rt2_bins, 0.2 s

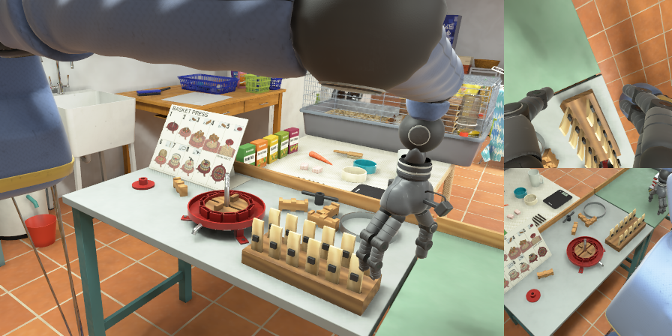R 575 -706 982, -1 0 -100, -95 31 1, 121, tips 0 -73 177, 15 71 179, -15 71 178. Base. Camera -134 -973 1415, 67 65 -34, 71 -71 4

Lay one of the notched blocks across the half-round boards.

0 150 164 127 128 129 118 51 128 128 128 128 128 128 128 128 128 128 128 128
